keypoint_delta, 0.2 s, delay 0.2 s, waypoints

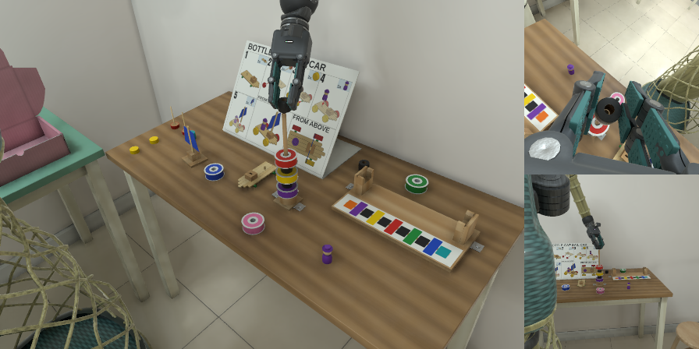R 15 420 820, -21 70 -68, -96 -1 29, 29. Camera 721, -5 61 79, 100 7 0

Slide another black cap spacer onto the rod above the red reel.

R499510499496496498504497496
